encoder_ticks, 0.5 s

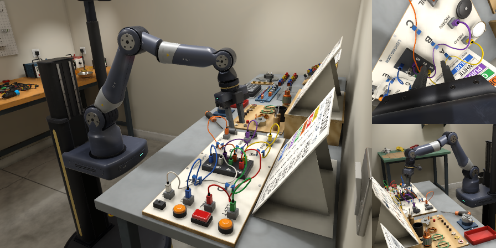R joints -8 39 57 1 73 41, 634 86 148, 18 4 -98, 53 84 13, 36. Torso joints 440. Base. Camera 924 -781 511, -46 81 -37, 88 48 -6
1954,2493,2701,2055,2874,2515,36,440,0,0,2048

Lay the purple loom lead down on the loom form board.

1964,2389,2789,2062,2844,2262,103,440,0,0,2048
